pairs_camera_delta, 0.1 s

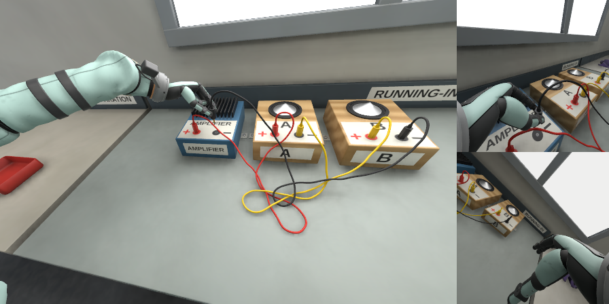R 435 10 62, 11 72 68, 32 -68 66, 81, tips 13 -10 103, 18 89 104, 3 90 105. L -46 -107 440, 70 68 20, -45 65 -61, 2, tips 14 -29 105, 14 -50 106, 6 -38 52. Base. Head 20 25. Camera 359, -11 -72 -69

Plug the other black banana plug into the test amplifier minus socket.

R: position x=+0 y=+0 z=+0 | L: position x=+0 y=+1 z=+1 rotation rx=+0.1 ry=-0.1 rz=+0.1 grip=-2 thumb thumb_x=+1 thumb_y=-11 thumb_z=-4 index index_x=+1 index_y=+10 index_z=-4 middle middle_x=+0 middle_y=+0 middle_z=+0 | base forward=+0 left=+0 turn_left=+0.0
